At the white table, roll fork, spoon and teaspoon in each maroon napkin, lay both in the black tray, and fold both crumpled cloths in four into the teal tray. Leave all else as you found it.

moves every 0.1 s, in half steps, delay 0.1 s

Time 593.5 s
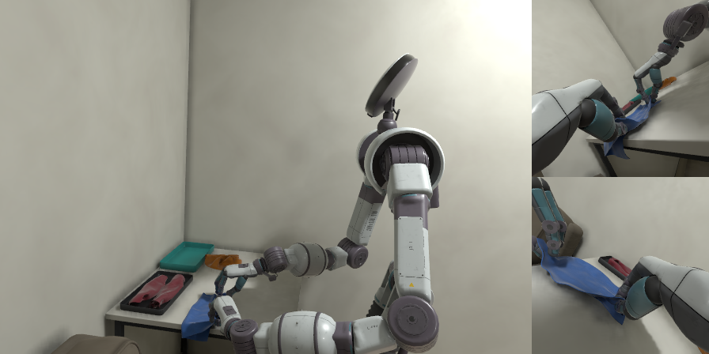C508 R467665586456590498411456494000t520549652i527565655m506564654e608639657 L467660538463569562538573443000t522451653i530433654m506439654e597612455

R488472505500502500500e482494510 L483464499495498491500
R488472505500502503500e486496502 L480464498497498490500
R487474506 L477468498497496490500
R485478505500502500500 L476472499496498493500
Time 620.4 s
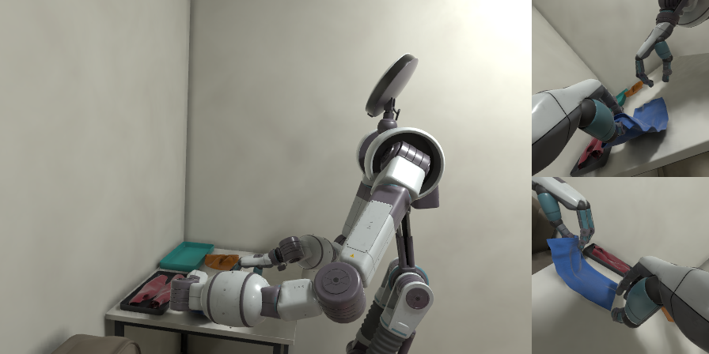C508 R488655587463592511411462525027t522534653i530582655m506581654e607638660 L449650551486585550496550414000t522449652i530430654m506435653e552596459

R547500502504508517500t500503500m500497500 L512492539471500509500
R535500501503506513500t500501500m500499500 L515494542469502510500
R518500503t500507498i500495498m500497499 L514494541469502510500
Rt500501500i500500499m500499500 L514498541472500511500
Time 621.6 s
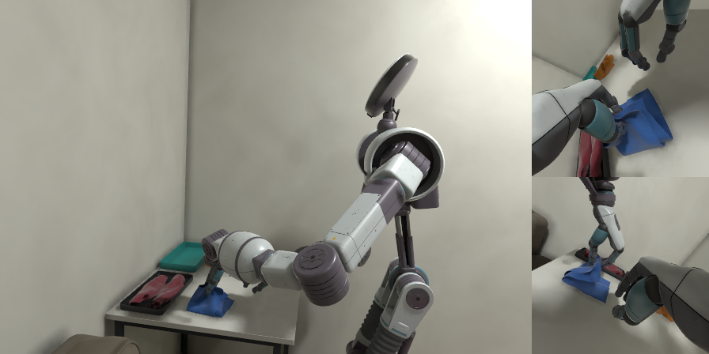C508 R495655587455588515416453527019t521538653i530578655m506578654e615639661 L456654573468595497491494401000t522449652i530430654m506435653e539587463

L509512526488500505500
L506508519490500503500
L503504510
L501500504
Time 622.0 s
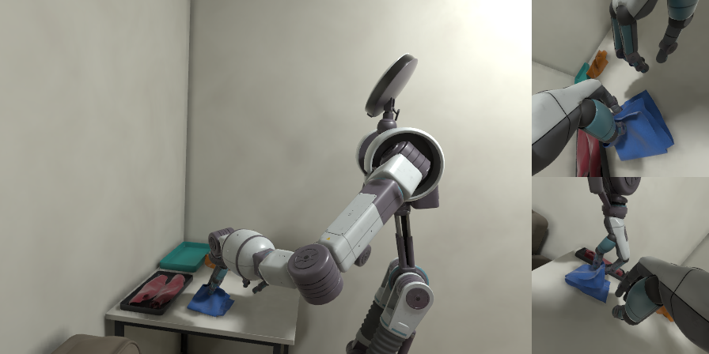C508 R495655587455588515416453527020t521538654i530578655m506578654e615639661 L457656577466593490491487401000t522449652i530430654m506435653e537589467

hold
hold
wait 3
L504502507499500498500
L507506515498500494500
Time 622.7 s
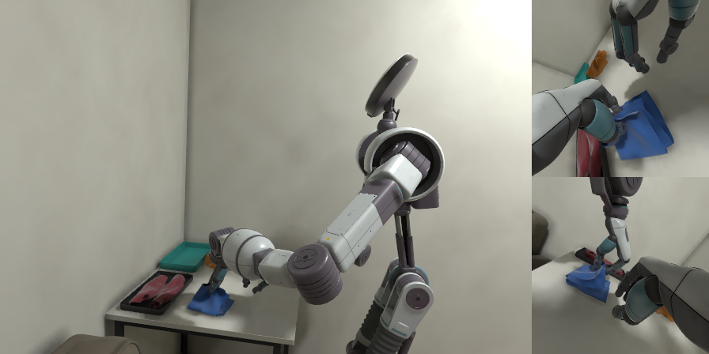C508 R495655587455588515416453527020t521538654i530578655m506578654e615639661 L458656578466594490491486401000t522449652i530430654m506435653e537589467

L508510522495500491500
L507512523495498491500
L506516519494498490500
L503520513494498490500
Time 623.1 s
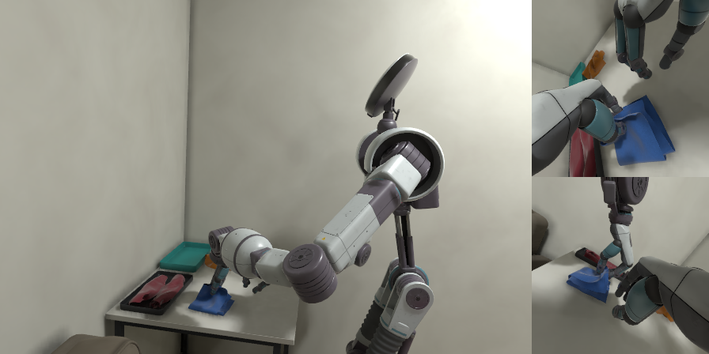C508 R495655587455588515416453527020t521538654i530578655m506578654e615639661 L459658581472595487491484402000t522449652i530430654m506435653e534590472

L503520510494498490500
L502522509494498490500
L501520504495500491500
L500516503498500494500
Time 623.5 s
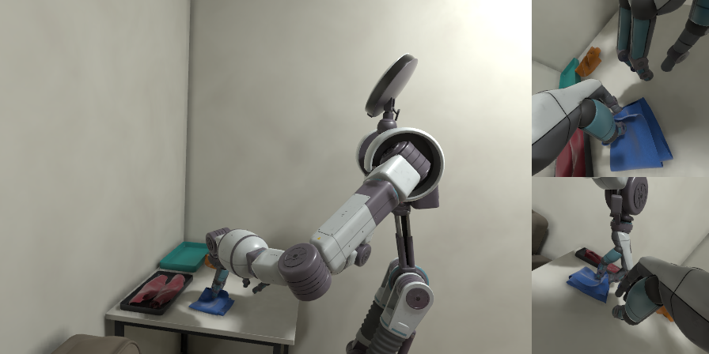C508 R495655587455588515416453527020t521538654i530578655m506578654e615639661 L460663583480596483491480402000t522449652i530430654m506435653e531592477

L500508500497500497500
L500502500
hold
hold
hold
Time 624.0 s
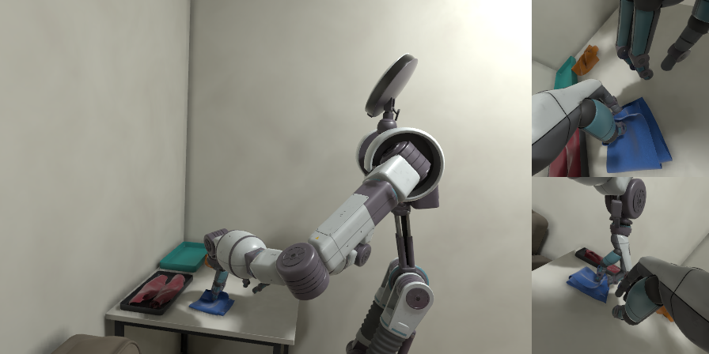C508 R495655587455588515416453527020t521538654i530578655m506578654e615639661 L460664583481596482491479403000t522449652i530430654m506435653e531592478

hold
L501500504505500496500
L502500509509500495500t501488496i499510497m500502499
L501500510510500494500t500501499i499501499m500495500
L500500506509500495500t499506501i500499500m500494501
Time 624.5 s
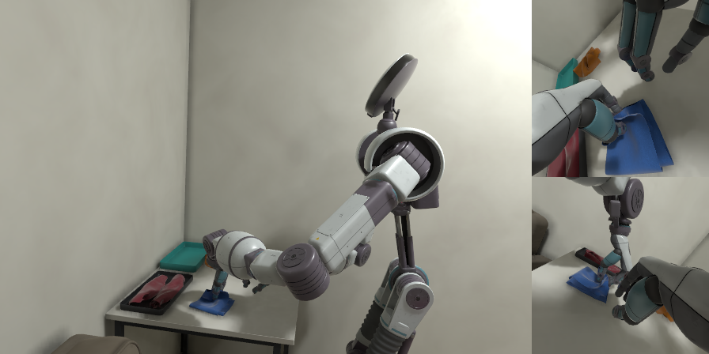C508 R495655587455588515416453527020t521538654i530578655m506578654e615639661 L461664585484598486490485402000t522449652i530430654m506434653e531593478

L500500503510500494500t499511502i500495501m500490502
L500500503510502494500t499509502i500496501m500494501
L500500503510502494500t500508501i500494501m500494501
L498500504509500495500t500501500i500499500m500499500
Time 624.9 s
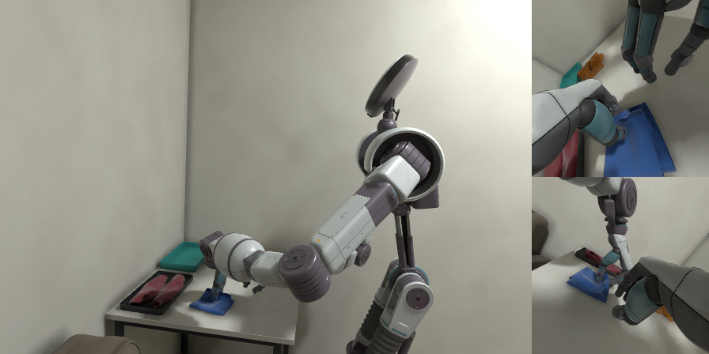C508 R495655587455588515416453527020t521538654i530578655m506578654e615639661 L461664586488599494488492401014t521459653i530426654m506425655e532594478

L500502503510500494500t500503500i500496500m500497500
L500500503510502494500t500501500i500499500m500499500
L500500503510502494500t500504500i500496500m500496500
L500500503509500495500t500501500i500499500m500499500
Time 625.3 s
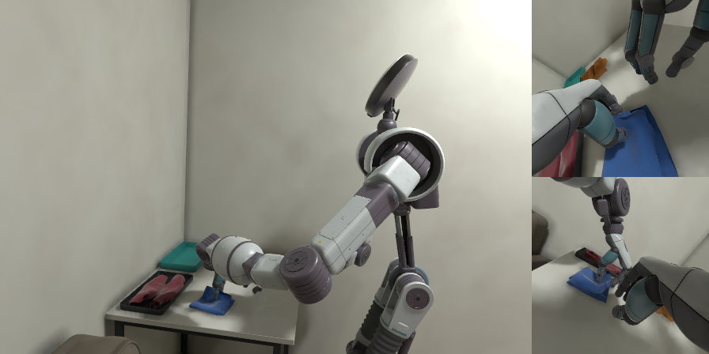C508 R495655587455588515416453527020t521538654i530578655m506578654e615639661 L461664587492600501487500401019t521461653i530423655m506423655e533595479

L500502503509500495500t500504500i500496500m500496500
L500500503509500492500t500501500i500499500m500499500
L500500503509500492500t500504500i500496500m500496500
L498500501510500494500t500501500i500499500m500499500
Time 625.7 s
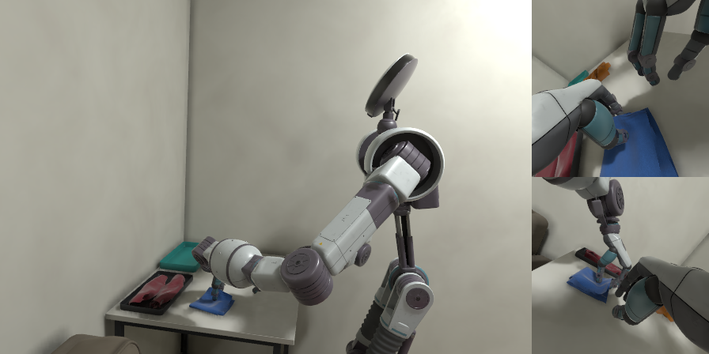C508 R495655587455588515416453527020t521538654i530578655m506578654e615639661 L461664588497600508488507401024t521464653i530420655m506420655e534596479

L498502501510502494500t500504500i500496500m500496500
L500502503509502495500t500501500i500499500m500499500
L500502506509500495500t500504500i500496500m500496500
L499500508509500495500t501507500i500494500m500494500
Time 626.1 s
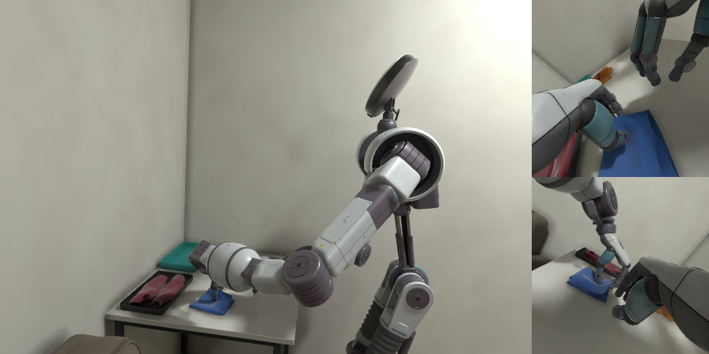C508 R495655587455588515416453527020t521538654i530578655m506578654e615639661 L461664589501599515487515402030t521467653i530417655m506417655e535598481

Lt501510500i500491500m500491500e498500504
L500500503503500497500t500509500i500491500m500491500
Lt500506500
hold
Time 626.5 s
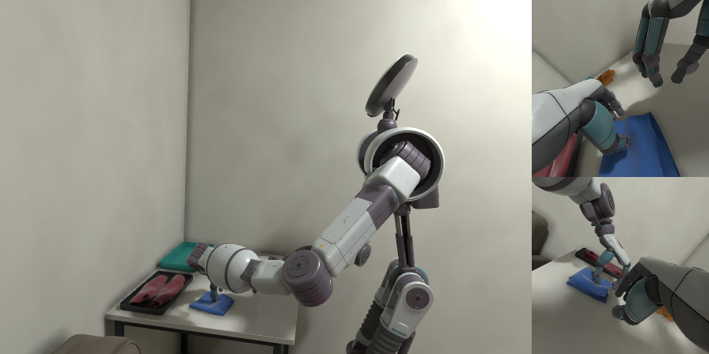C508 R495655587455588515416453527020t521538654i530578655m506578654e615639661 L461664589503598518488518402050t521477653i530407655m506407655e535598481

hold
hold
L499502498503496500500
L499504496507492499500
L498506494510490499500
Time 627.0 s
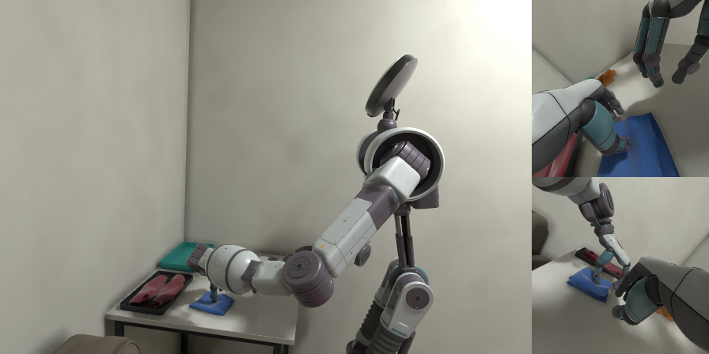C508 R495655587455588515416453527020t521538654i530578655m506578654e615639661 L461664589503598520490520403052t521478653i530406655m506406655e536599481

L496504495508492501500
L497502497506494500500
hold
hold
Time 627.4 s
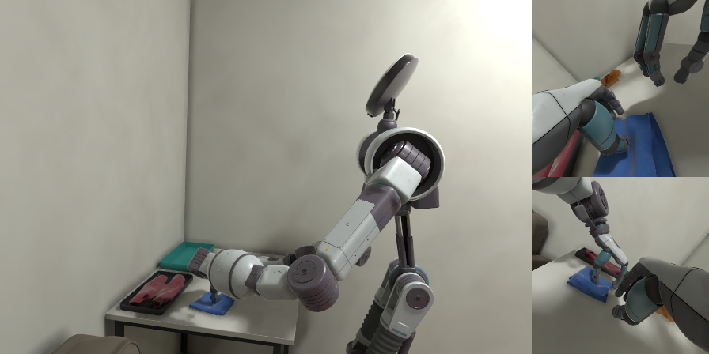C508 R495655587455588515416453527020t521538654i530578655m506578654e615639661 L460664589502597524495524403051t521477653i530406655m506406655e539601479

L500502494
L501502489t500502500
L499504480500498500500
L498502476500496500500
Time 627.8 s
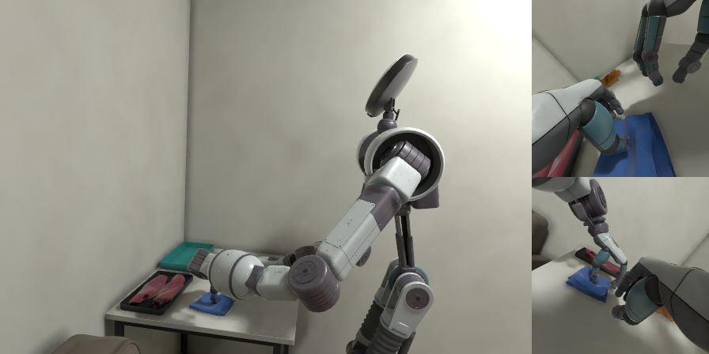C508 R495655587455588515416453527020t521538654i530578655m506578654e615639661 L460665587502597524495524403051t521477653i530406655m506406655e539600478

L498502473500496500500t500503500
L499502474500496500500t500503500
L498502476500496500500t500503500
L497504479
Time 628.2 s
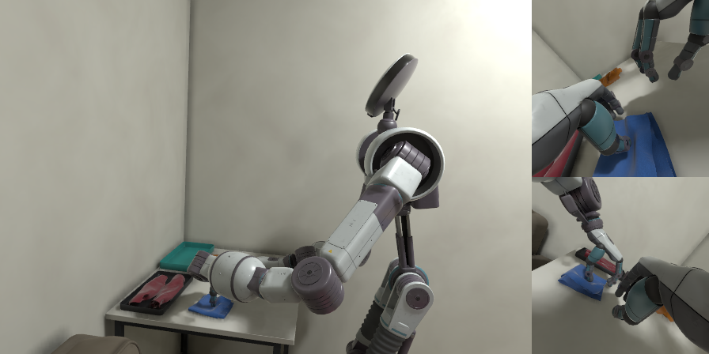C508 R495655587455588515416453527020t521538654i530578655m506578654e615639661 L460665582501597524498524403052t521478653i530406655m506406655e541600474

L497502481500498500500
L498502486
Lt500503501
hold
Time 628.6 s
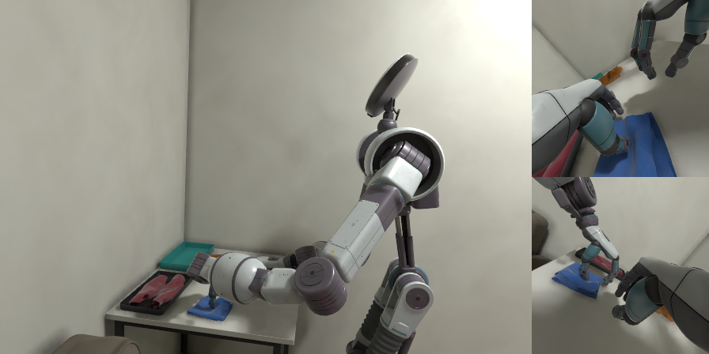C508 R495655587455588515416453527020t521538654i530578655m506578654e615639661 L460664579500597524499524403052t521478653i530406655m506406655e542599473

Lt500504501
hold
L500504497
L499504490502498499500
L500504482
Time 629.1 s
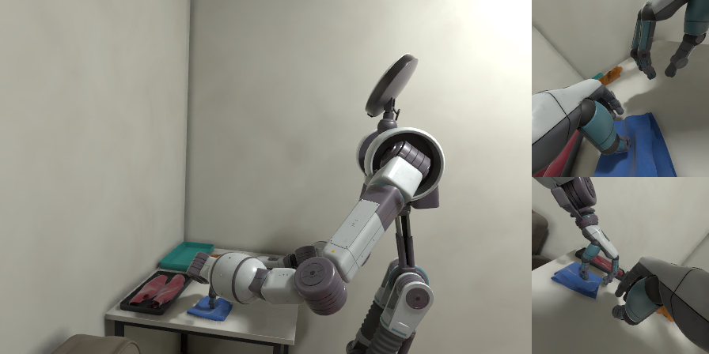C508 R495655587455588515416453527020t521538654i530578655m506578654e615639661 L460664578501597524499524403052t521478653i530406655m506406655e543599472

L499504472500496500500
L500504466500496500500e512490477
L497504463500494500500t500504500e512490474
L497504463e513492478
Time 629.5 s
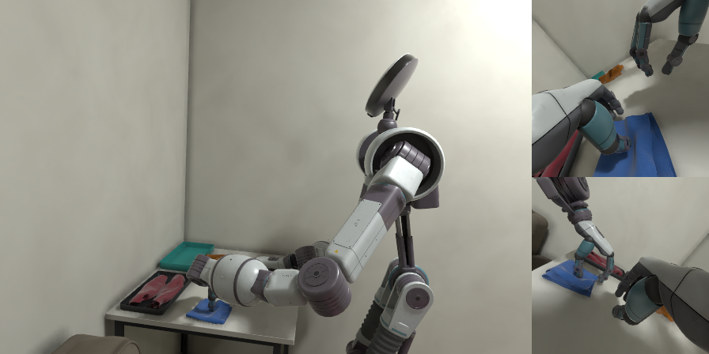C508 R495655587455588515416453527020t521538654i530578655m506578654e615639661 L459664572500597524502524403053t521479654i530406655m506406655e545597468

L497504463502496499500e516494479
L496502461502494499500
L497504463500494500500
L499504462500496500500
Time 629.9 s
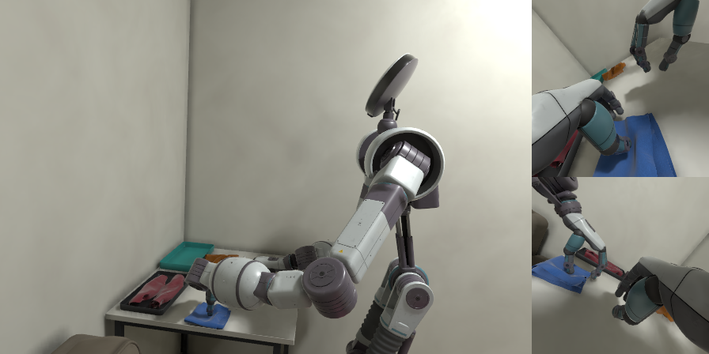C508 R495655587455588515416453527020t521538654i530578655m506578654e615639661 L459664565499597524506524403053t521479653i530406655m506406655e547596464

L499504464500496500500
L498504467500496500500t500502500
L499504474500496500500
L499504480
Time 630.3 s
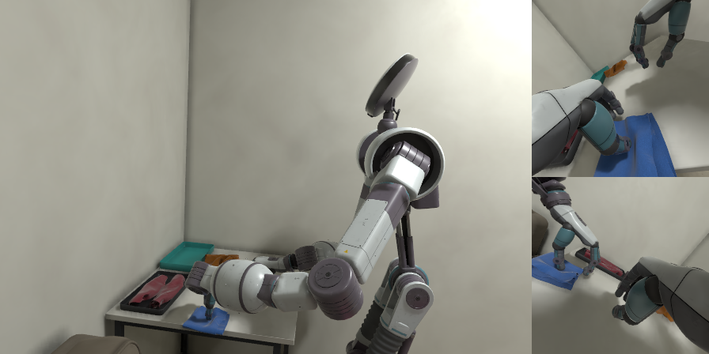C508 R495655587455588515416453527020t521538654i530578655m506578654e615639661 L459664558498597524509524403053t521479653i530406655m506406655e550595460

L499504490
hold
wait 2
L499484493506498500500
L498466488508496501500t500503500i500499500m500499500
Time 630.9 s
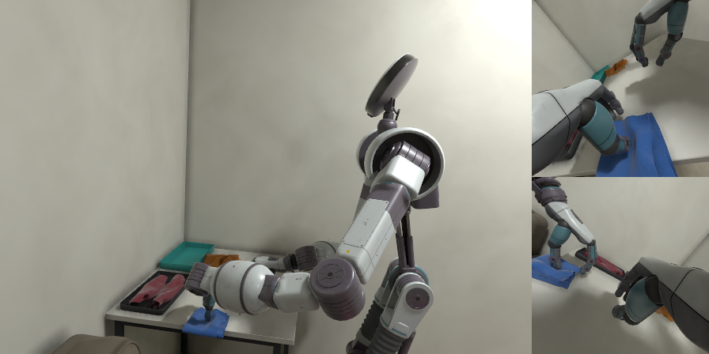C508 R495655587455588515416453527020t521538654i530578655m506578654e615639661 L458664557498597524509524403053t521479653i530406655m506406655e551594459

L496458477514494501500t500501500
L497466469518492503500t500501500i500498500m500498500
L496482446522490505500i500498500m500498500
L494494431527490504500i500498500e546510477
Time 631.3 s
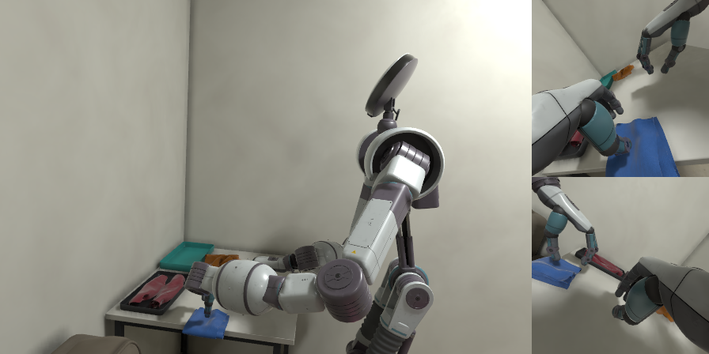C508 R495655587455588514416453527020t521538654i530578655m506578654e615639661 L458656550494593536514536408057t521481653i530404655m506404655e557594454

L492502420529490504500t500502500i500497500m500497500
L492504420529490504500t500501500i500499500m500499500
L497506434528490505500t500504500i500496500m500496500
L497510453526490506500t500501500i500499500m500499500
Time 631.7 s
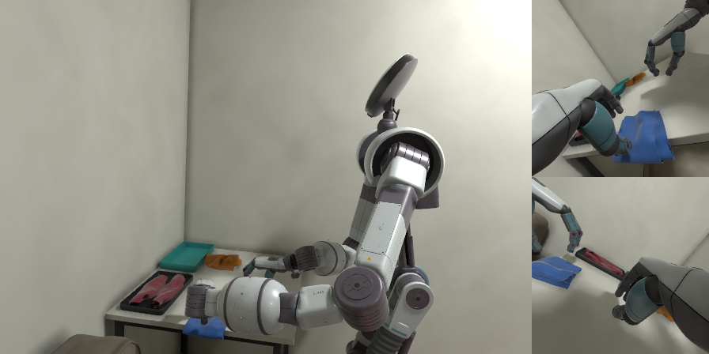C508 R495655587455588514416453527020t521538654i530578655m506578654e615639661 L456656537489585552518553417060t521482653i530402655m505402655e567598452

L501526470528490508500t500504500i500496500m500496500
L502544480528490508500t500501500i500499500m500499500
L501558486526490506500t500504500i500496500m500496500e520552548
L501558492525490508500t501501500i500499500m500499500e513548552
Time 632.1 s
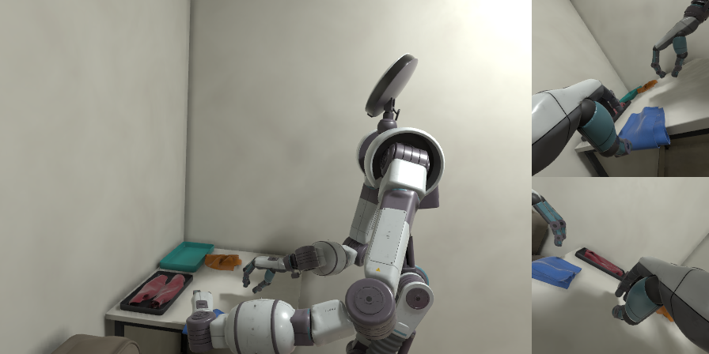C508 R495655587455588515416453527020t521538654i530578655m506578654e615639661 L456661531481572567520569431066t521485653i530399655m505399655e572608460

L501550502521490506500t501504500i500496500m500496500e509542548
L502540514514494504500t500506500i500494500m500494500
L496526535t500506500
L490516550501498502500
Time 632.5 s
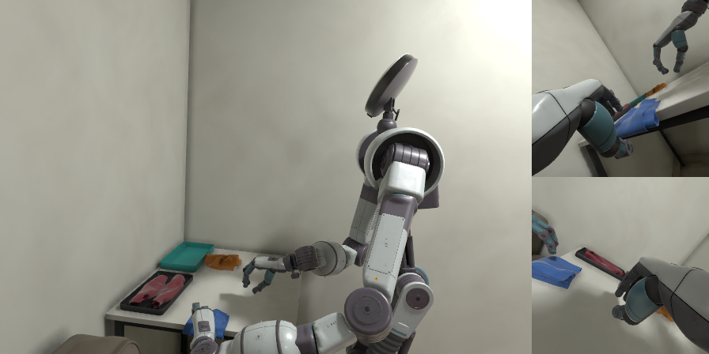C508 R495655587455588515416453527020t521538654i530578655m506578654e615639661 L455670532474561575521579442076t521490653i530394655m505394655e573616469

L492510552
L492504541
L492496531
L494496521t500499500i500501500m500501500
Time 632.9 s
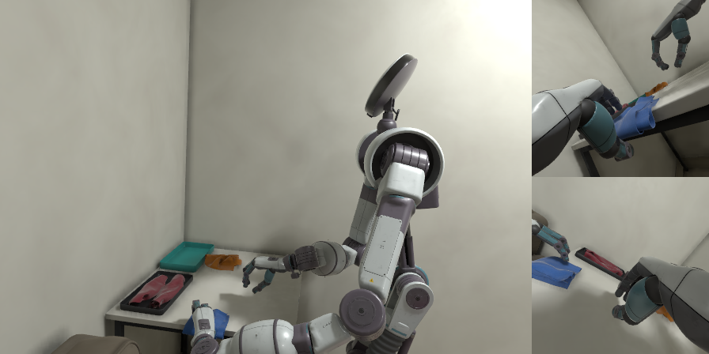C508 R495655587455588515416453527020t521538654i530578655m506578654e615639661 L454671542474561575521579442080t521492653i530392655m505392655e571618473

L498494510
L500490500t500498500i500502500m500502500
L499486493t500497500m500501500e500490484
L499484490t500493500i500504500m500502499e501488483
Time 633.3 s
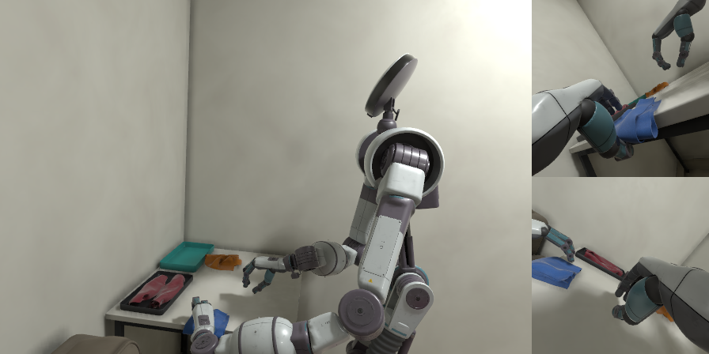C508 R495655587455588515416453527020t521538654i530578655m506578654e615639661 L453669544474561574521579442077t521491653i530393655m505393655e571617472

L501482492t500497500i500503500m500503500
L500484494t500496500i500504500
L502486496t500499500i500501500m500501500
L502486496t500497500i500504500m500503500
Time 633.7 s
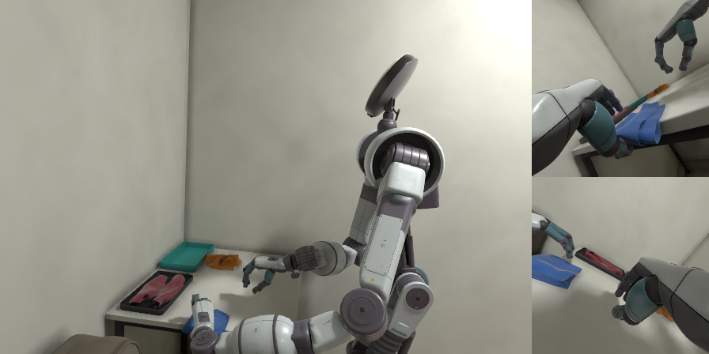C508 R495655587455588515416453527020t521538654i530578655m506578654e615639661 L453666542474562574521579442070t521486653i530397655m505396655e572616470

L502486496t500498500i500502500m500501500
L500486497t500493500i500506500m500503500
L502486499t500498500i500502500
L500486500t500496500i500504500m500505500
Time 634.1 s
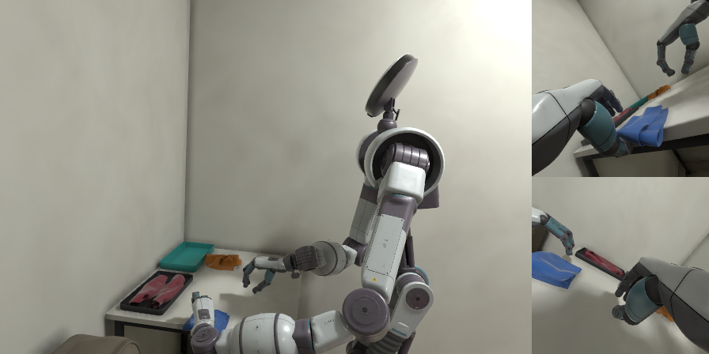C508 R495655587455588515416453527020t521538654i530578655m506578654e615639661 L453663542474562574521579442061t522482653i530402655m505398655e573615468

L500490500t500499500m500505500
L500490503t500498500i500503500m500505500
L500494503t500497500i500503500m500501500
L500494503t500491499i500506499m500502499
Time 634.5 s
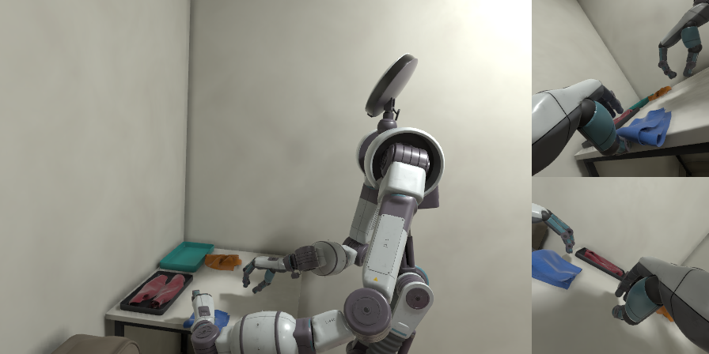C508 R495655587455588515416453527020t521538654i530578655m506578654e615639661 L453661542474562574521579442056t522480653i530404655m506403655e574615467

Lt500501500i500501500m500501500
Lt500501500i500499500
hold
hold
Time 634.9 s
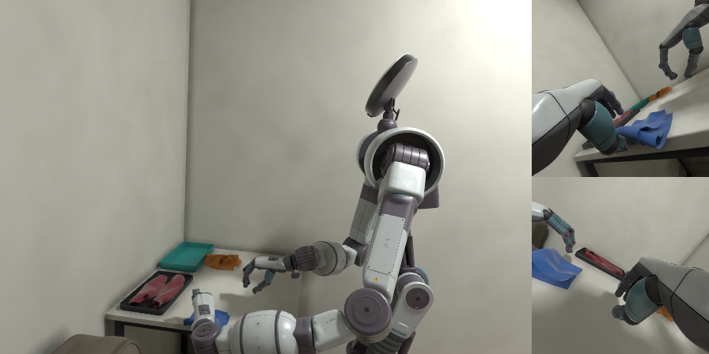C508 R495655587455588515416453527020t521538654i530578655m506578654e615639661 L453661542474561574521579442054t521479653i530405654m506404654e574615467

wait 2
R502502499501500502500 L502502499t500499500i500501500m500502500
R502506499502500506500 L500502497t500498500m500501500
R503510500504502507500 L502504496t501490499i500506499m500503499
R503510500502502509500 L500504497t500498500i500502500m500503500
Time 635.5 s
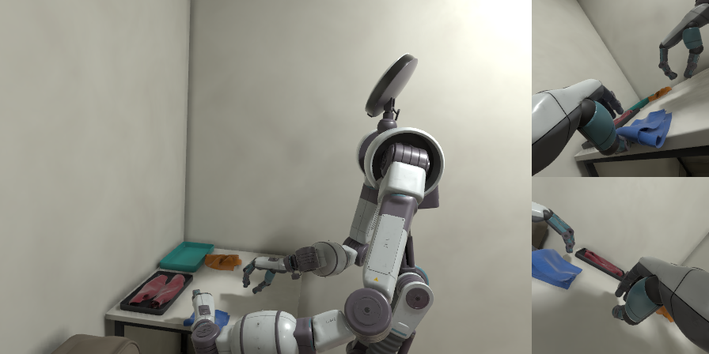C508 R495656587453587516417451527020t521538654i530578655m506578654e616639661 L453661542474561574521579442052t521478653i530406654m506405654e574615467

R503510497502502509500 L502504496t500496500i500504500m500505500
R504510499503500510500e502498506 L500504497t499498501i500503501
R504510499503500510500e501498507 L502504496m500505500
R503510500503502510500 L502504499t500497500i500504500m500505500
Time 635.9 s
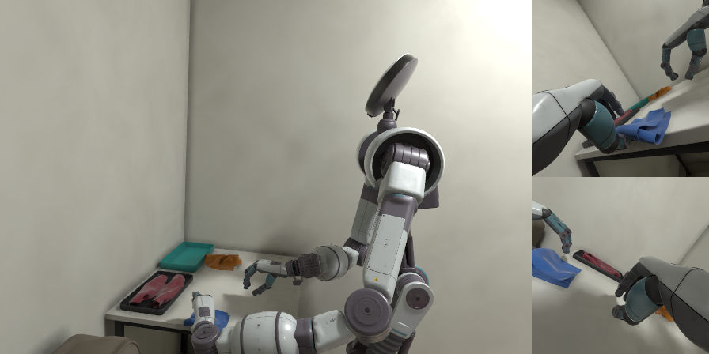C508 R496658587448583518421445527020t521538654i530578655m506578654e617639662 L454662541474561574521579442042t521472653i530411655m506410654e574615467

R502510499502502509500 L502504496t500495500i500506500m500505500
R503510497502502509500 L502504496t500495500i500506500m500505500
R503512497505502509500 L502504496i500505500m500505500
R503512497505500509500 L500506497t500495500i500505500m500505500
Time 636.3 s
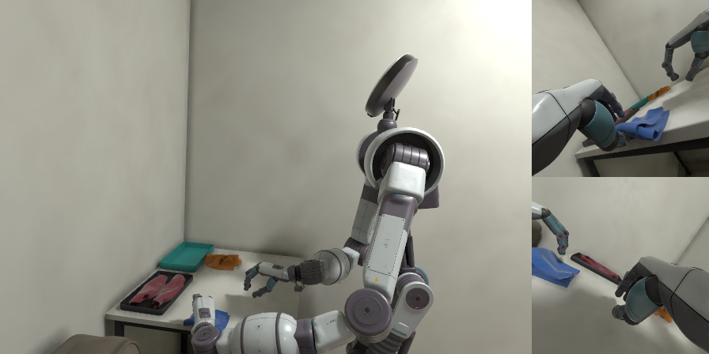C508 R496660587443579520425439527020t521538654i530578655m506578654e618639661 L454663540474561574521579442031t521468654i530417655m506416654e574615467

R503510500502500509500 L500504497t500495500i500504500m500505500
R501508502502502509500 L502504496t500494499i500504499m500501500
R502506499 Lt500499500i500502500m500501500
R502506499501500504500 L502504496t500497500i500504500m500503500
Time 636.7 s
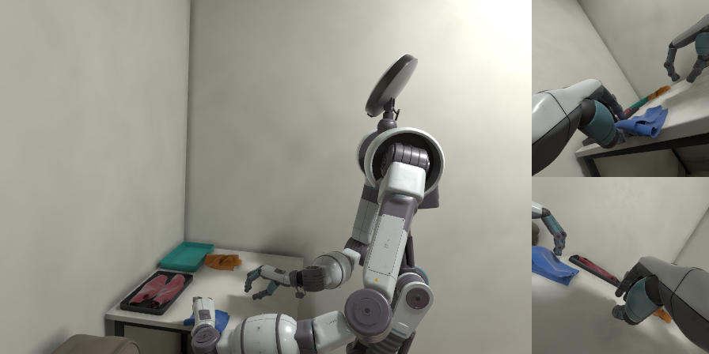C508 R496662587438575523430434526020t521538654i530578655m506578654e619640661 L454664540474561574521579442020t522462653i530422654m506421654e574615468

L500504497t500496500m500505500
L500506497i500504500m500505500
Lt500496499i500503499m500501500
Lt500491498i500507498m500502499
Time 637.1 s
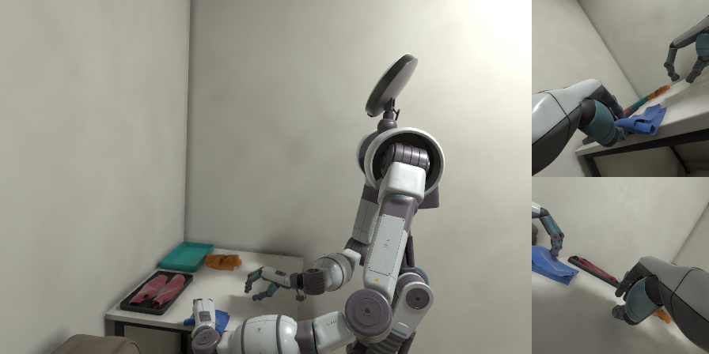C508 R496662587437574523430433526020t521538654i530578655m506578654e619639661 L454664539474561574521579442013t522458653i530426655m506425654e574616468

Lt501486496i500509497m500504498
Lt502480493i500513496m500507497
Lt502483494
Li499511496m501505498
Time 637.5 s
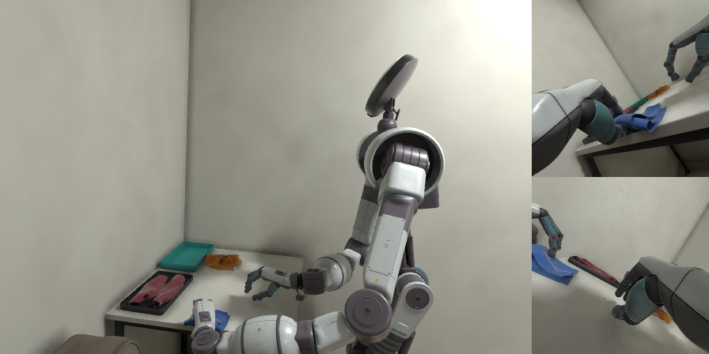C508 R496662587437574523430433525020t521538654i530578655m506578654e619639661 L454664539474561574521579442001t522451652i530431653m506429653e574616468

Lt502483494i499512496m501505499
hold
Lt502482493
Li499513495m500505498
Lt502481493
Lm500505498
Lt502481493i500514495
L500498500m500505498
L503486503
L502472506503500500500m500505498e505494488
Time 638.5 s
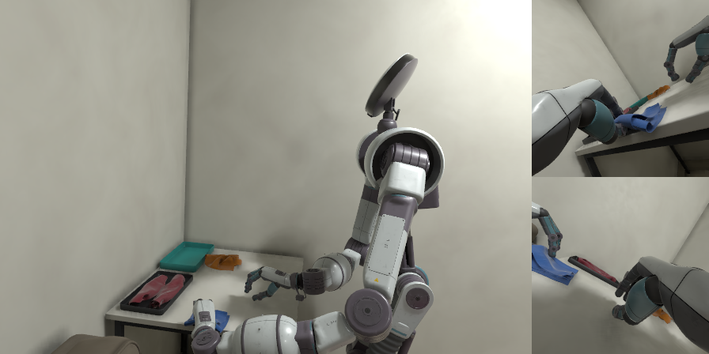C508 R496662587437574523430433525020t521538654i530578655m506578654e619639661 L455664539474561574521579442000t522452652i530431654m506431653e575615467

L502460512507500502500t502480492e505494488
L503454516508500503500
L503450519507500502500
L501446517507500502500
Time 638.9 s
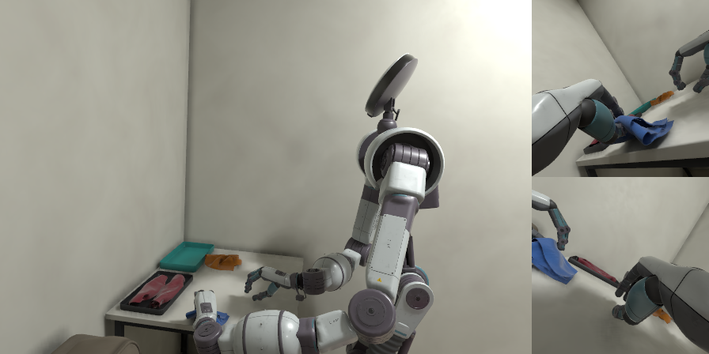C508 R496662587437574523430433525020t521538654i530578655m506578654e619640661 L455654542473558577520582446000t522452652i530431654m506431653e576614465

L501448517507500502500
L501450520507500502500e505496493
L498450523507500502500e500496494
L497450524505500503500e497496497
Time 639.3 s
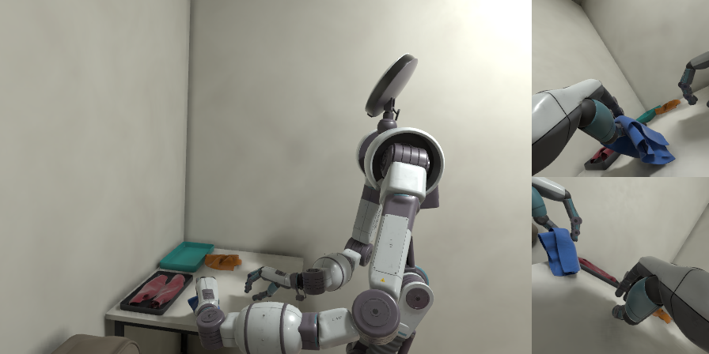C508 R496662587437574523430433525020t521538654i530578655m506578654e619639661 L455643546472554579519584449000t522452652i530431654m506431653e577614464

L496454527505500503500e498500501
L495452528507500502500
L493452529507500502500e497512515
L491452529e499518524
